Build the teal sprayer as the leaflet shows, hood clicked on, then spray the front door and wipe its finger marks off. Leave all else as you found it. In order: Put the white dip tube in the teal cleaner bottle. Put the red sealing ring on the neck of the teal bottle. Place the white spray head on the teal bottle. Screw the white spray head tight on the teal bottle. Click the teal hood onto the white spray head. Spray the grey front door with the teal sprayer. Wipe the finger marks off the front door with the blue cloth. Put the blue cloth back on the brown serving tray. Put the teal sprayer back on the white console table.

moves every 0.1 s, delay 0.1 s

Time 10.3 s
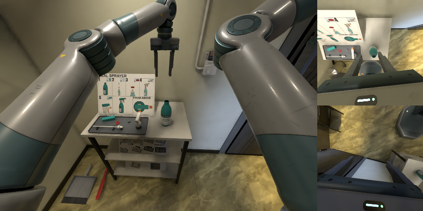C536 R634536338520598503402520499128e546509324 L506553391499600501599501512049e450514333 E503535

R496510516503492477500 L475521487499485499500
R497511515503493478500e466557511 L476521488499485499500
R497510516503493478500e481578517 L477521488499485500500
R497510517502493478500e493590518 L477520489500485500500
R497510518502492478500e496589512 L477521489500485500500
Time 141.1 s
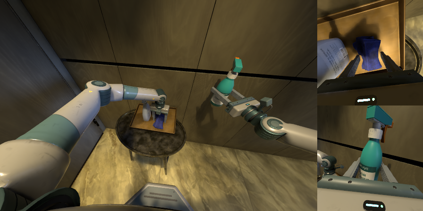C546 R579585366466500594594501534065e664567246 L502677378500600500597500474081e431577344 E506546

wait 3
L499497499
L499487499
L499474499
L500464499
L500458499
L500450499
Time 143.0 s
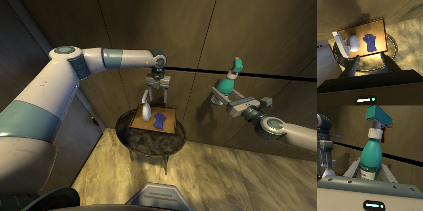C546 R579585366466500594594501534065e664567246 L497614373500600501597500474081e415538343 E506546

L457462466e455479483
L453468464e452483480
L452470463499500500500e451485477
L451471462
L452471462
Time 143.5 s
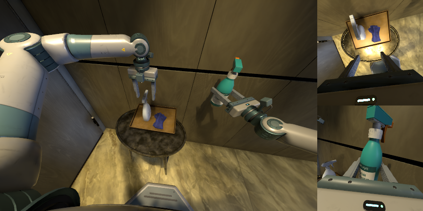C546 R579585366466500594594501534065e664567246 L480599361500600501597500474081e398531336 E506546

L453472463
L456474466
L464479472
L473484479
L485491488
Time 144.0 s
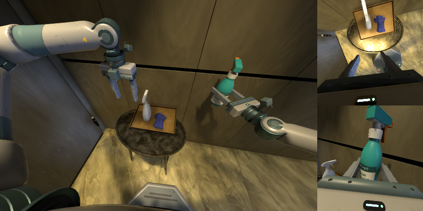C546 R580585366466500594594501534065e664567247 L461587346500600501597500474081e378527324 E506546

L493496494
hold
hold
hold
E499498
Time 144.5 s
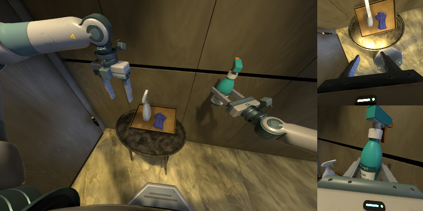C546 R580585366466500594594501534065e664567247 L457585343500600500597500474081e375526321 E506546

E496486
E491467
E488456
E490463
hold
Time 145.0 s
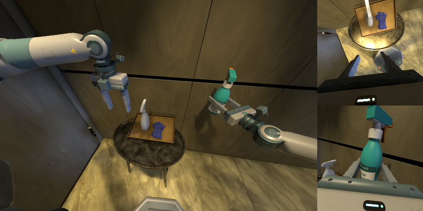C540 R576587367464500593593501536065e664570250 L454587340500600500597500477081e373528316 E504540

hold
hold
hold
hold
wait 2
B496501503
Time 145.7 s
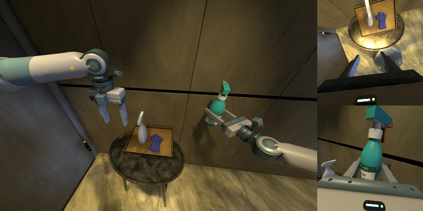C535 R573589368462500592592501538065e663571253 L451589339500600500598500479081e371530313 E503535

B488503509
B478506518
B467509526
B458511533
B450512539
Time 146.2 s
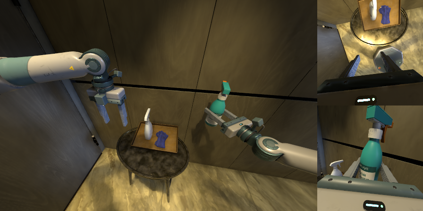C536 R573589367462500592592501538065e663571252 L451589338500600500598500479081e370530312 E503535

B444513544
B440515549
B436515552
B434515553
B434515553
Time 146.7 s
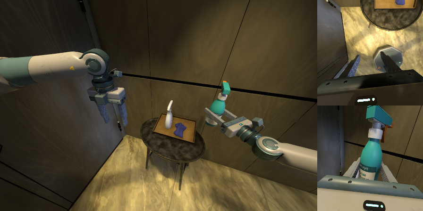C536 R573589367462500592592501538065e665571252 L452589338500600500598500479081e374530319 E503535

B436515551
B439515549
B444514545
B451512540
B459510533
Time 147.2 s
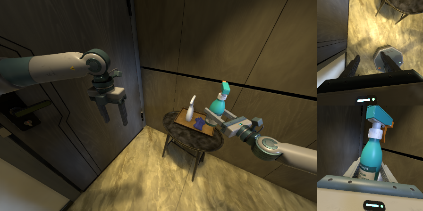C535 R573589368462500592592500538065e665571254 L452589339500600500598500479081e374530318 E503535

B468508526
B477506519
B487504511
B494503505
B494506507
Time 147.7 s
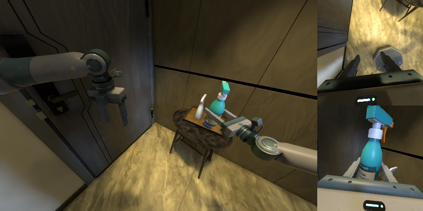C535 R573589368462500592592501538065e663571254 L452589339500600500598500479081e371530314 E503535

B488513514
B479521523
B471527530
B464533537
B459537543
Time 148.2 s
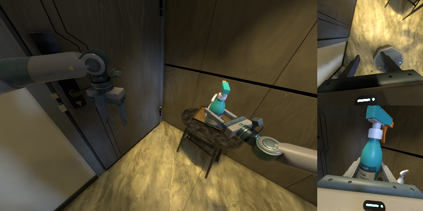C536 R572589367462500592592501538065e663571252 L451588338500600500598500479081e370530312 E503535

B455541548
B452543551
B450545553
B450546554
B451545553
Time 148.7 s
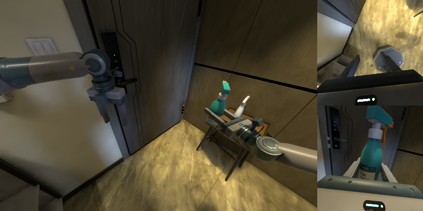C536 R573589368462500592592501538065e663571253 L451589338500600500598500479081e371530313 E503535

B453543551
B456540547
B460537542
B466532537
B473526530
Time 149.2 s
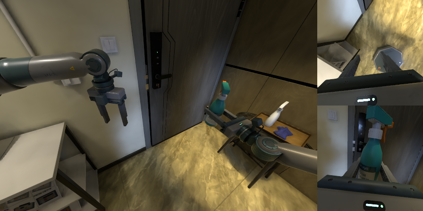C535 R573588368462500592592500538065e664571253 L452589339500600500598500479081e372530314 E503535

B480519522
B487512514
B494505507
B498506505
B497513510
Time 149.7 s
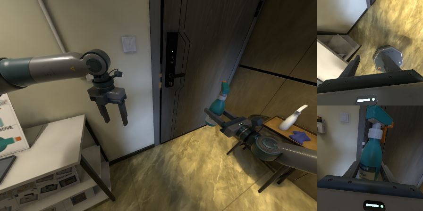C535 R573589368462500592592500538065e664571253 L452589339500600500598500479081e371530314 E503535

B493524519
B489534527
B486543534
B483550540
B481556545
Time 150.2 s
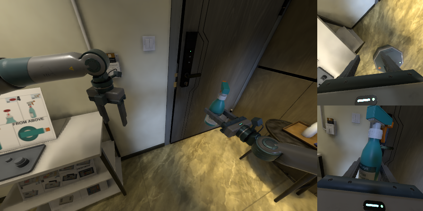C536 R572589368461500592592501539065e666571251 L451589338500600500598500479081e374530315 E503535

L500499499 B479560549
B478563551
B478564553
B478564553
B478562551
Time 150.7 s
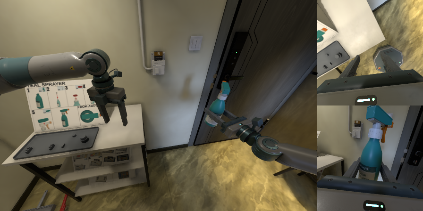C536 R573589368462500592592501538065e663571252 L451589338500600500598500479081e371530313 E503535

B480559548
B482554544
B484547539
B487539533
B490531526
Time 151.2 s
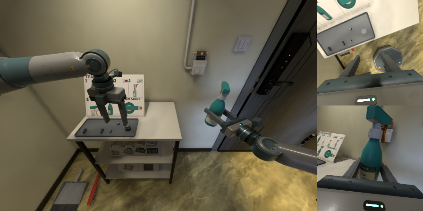C535 R573589368462500592592500538065e667571251 L452589339500600500598500479081e375530315 E503535

B493522518
B496512509
hold
hold
hold
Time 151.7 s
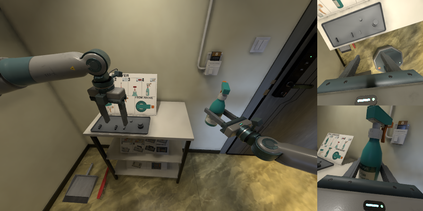C535 R573589368462500592592501538065e664571253 L452589339500600500598500479081e371530313 E503535

hold
hold
hold
hold
hold
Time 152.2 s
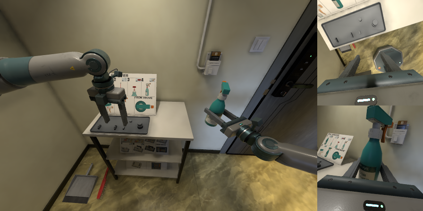C535 R573589368462500592592501538065e663571253 L451589339500600500598500479081e371530313 E503535

R487500502500499500500
R474502506499497499500
R458505511499495499500
R448507514499494499500
R441508516499494499500
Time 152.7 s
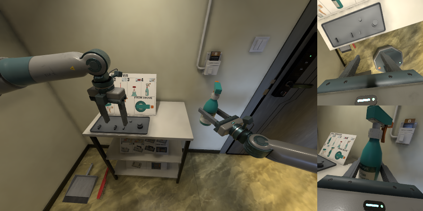C535 R561591372457501590590500543065e659576264 L451589339500600500598500479081e371530313 E503535

R439508516499494499500e472515556
R439507516498493499500e470511554
R440508515498493499500e467509552
R439508515498493499500e465509550
R440508515499493499500e462509548
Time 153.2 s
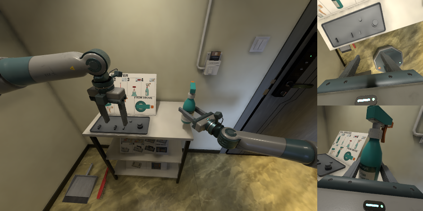C536 R534595379448504585586500552065e646582288 L451589338500600500598500479081e371530313 E503535

R441508515499493499500
R444508514499494499500
R455511511499495499500
R469516507499497499500
R485520503499498500500
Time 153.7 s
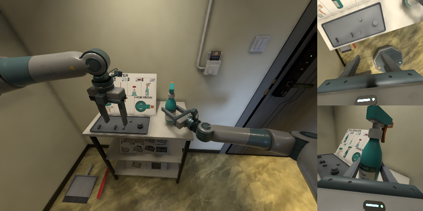C536 R511601386441506581581500559065e631586303 L452588338500600500598500479081e371530313 E503535

R495521500
R500519499
R501515498
R500509498
hold
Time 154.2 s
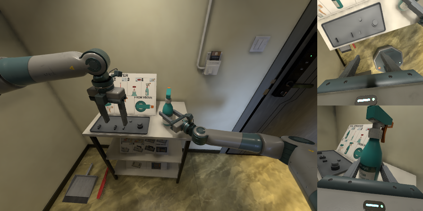C536 R510609386440506580580501560065e629593302 L451588338500600500598500479081e371530313 E503535

hold
R500500499500500499540
R500500499500500499540
R500500499500500500540
R500500499500500500523
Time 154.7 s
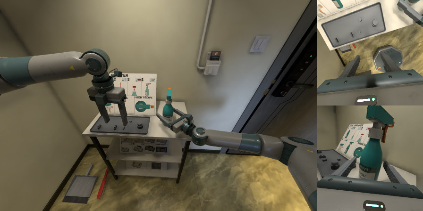C536 R510609386441506580580500560116e629593302 L451588338500600500598500479081e371530313 E503535

hold
hold
hold
hold
hold
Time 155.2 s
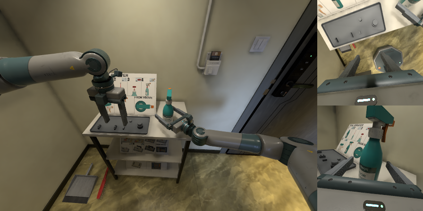C536 R510609386441506580580500560128e629593302 L452588338500600500598500479081e371530313 E503535

hold
R501498498
R507498490
R514497481e515495488
R520495473
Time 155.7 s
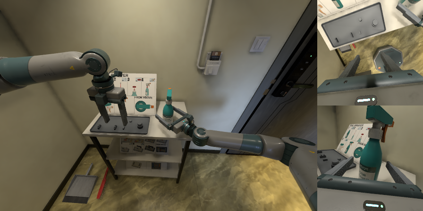C536 R511609384441506580580500560128e629593302 L452588338500600500598500479081e371530313 E503535

R523492470
R524489467
R525485466
R522484470
R517486477
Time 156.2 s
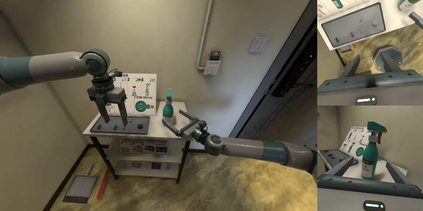C536 R521605371441507580580500559128e640590292 L451588338500600500598500479081e371530313 E503535

R509491487
hold
hold
hold
R500499499
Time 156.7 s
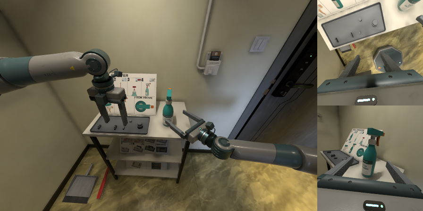C535 R524602366441506580580500560128e645587287 L451588339500600500598500479081e371530313 E503535

hold
hold
hold
hold
hold
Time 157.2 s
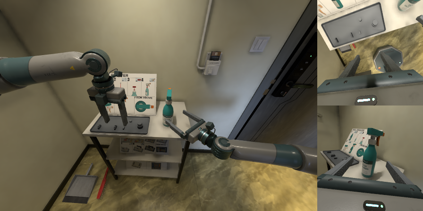C535 R525602366441506580580500560128e645587287 L451588339500600500598500479081e371530313 E503535

done
